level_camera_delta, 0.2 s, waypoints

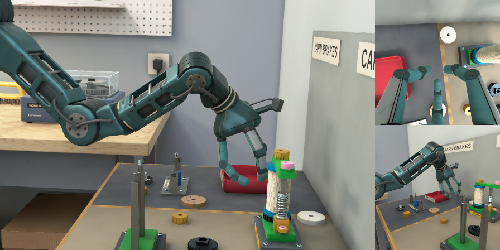R 146 296 961, 36 91 -20, -61 7 -79, 30, tips 0 -23 152, 20 12 152, -20 12 153. Camera 365, 1 20 98, 100 -3 0

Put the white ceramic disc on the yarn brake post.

R533473498524524486501t500500500i500500500m500500499
